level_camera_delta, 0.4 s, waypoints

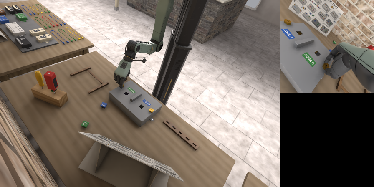R 4 755 802, -3 100 -6, -43 -6 -90, 5, tips 8 40 147, 25 74 150, 8 54 76, -13 51 67. Base. Camera 835, 12 71 70, 99 -17 0

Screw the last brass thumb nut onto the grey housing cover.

R498499502500534500495t513530489i501472488m500500500r500499500 B500500499
